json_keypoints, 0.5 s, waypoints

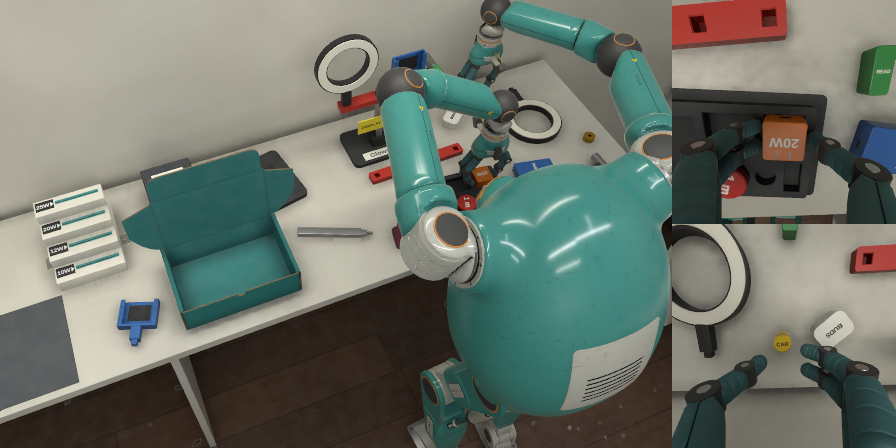R 601 -216 86, -1 1 -100, -2 100 1, 36, tips 0 -27 146, 12 26 147, -12 26 146. L 369 -104 32, 1 0 -100, -11 -99 0, 49, tips 0 34 145, 12 -32 146, -12 -32 146. Base. Camera -480 643 1307, 54 -23 -81, -39 -92 0
{"right": {"points": [602.2, -216.9, 205.8, 602.0, -243.8, 85.6, 600.8, -187.9, 86.1], "thumb": [0.0, -27.2, 145.8], "index": [11.5, 25.9, 147.0], "middle": [-11.5, 25.6, 146.1]}, "left": {"points": [367.7, -104.4, 152.0, 365.2, -138.7, 32.0, 372.5, -70.2, 32.1], "thumb": [0.0, 34.3, 145.2], "index": [11.5, -31.7, 146.0], "middle": [-11.5, -31.7, 145.8]}, "base": [0.0, 0.0, 0.000]}

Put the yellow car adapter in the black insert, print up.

{"right": {"points": [602.2, -216.9, 205.9, 602.1, -243.8, 85.7, 601.0, -187.9, 86.2], "thumb": [0.0, -27.3, 145.4], "index": [11.5, 25.9, 147.2], "middle": [-11.5, 25.9, 146.2]}, "left": {"points": [367.8, -103.8, 170.5, 366.6, -127.1, 50.5, 371.5, -80.6, 50.5], "thumb": [0.0, 20.7, 145.3], "index": [11.5, -20.2, 146.9], "middle": [-11.5, -20.9, 146.9]}, "base": [0.0, 0.2, 0.000]}
